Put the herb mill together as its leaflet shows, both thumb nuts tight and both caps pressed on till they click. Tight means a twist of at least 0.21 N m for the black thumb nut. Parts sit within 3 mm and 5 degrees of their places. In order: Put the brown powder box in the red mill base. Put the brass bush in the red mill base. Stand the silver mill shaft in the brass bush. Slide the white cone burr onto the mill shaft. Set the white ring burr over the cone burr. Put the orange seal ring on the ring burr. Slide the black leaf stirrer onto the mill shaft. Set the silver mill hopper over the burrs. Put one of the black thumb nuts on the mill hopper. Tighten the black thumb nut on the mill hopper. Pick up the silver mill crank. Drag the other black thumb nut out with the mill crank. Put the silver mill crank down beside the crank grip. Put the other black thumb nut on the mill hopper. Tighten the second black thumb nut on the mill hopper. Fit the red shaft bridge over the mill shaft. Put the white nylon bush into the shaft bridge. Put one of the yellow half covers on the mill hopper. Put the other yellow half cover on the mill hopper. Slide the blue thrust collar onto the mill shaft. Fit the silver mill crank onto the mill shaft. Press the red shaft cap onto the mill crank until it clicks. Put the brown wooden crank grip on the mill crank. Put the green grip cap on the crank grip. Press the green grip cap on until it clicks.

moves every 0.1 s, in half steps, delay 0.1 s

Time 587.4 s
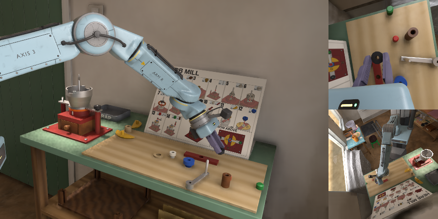C518 R549587437558577472456500410027e456505422

R411446527
R413448526
R411448527
R410446526
R410448526
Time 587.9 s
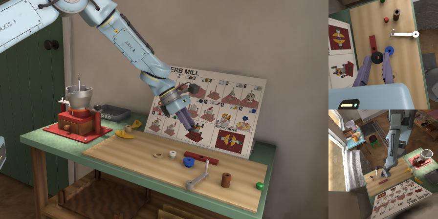C518 R524572444558577472456500410027e438483428

R409450528
R409454531
R407458532
R406462534
R405466536
